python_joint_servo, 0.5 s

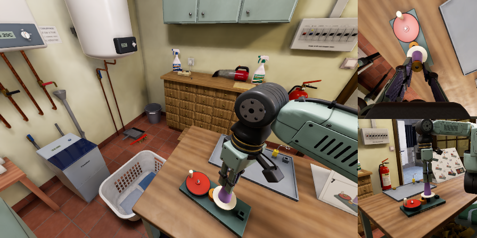R joints 74 113 -56 134 129 -95 11, 495 20 993, 0 0 -100, 85 -53 0, 25. Torso joints 607. Base. Camera 233 43 1355, 72 40 -57, 49 -87 0
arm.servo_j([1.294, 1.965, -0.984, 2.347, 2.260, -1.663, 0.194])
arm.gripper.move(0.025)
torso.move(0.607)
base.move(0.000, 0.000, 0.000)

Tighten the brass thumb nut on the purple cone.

arm.servo_j([1.308, 1.983, -0.991, 2.350, 2.269, -1.648, 1.403])
arm.gripper.move(0.021)
torso.move(0.606)
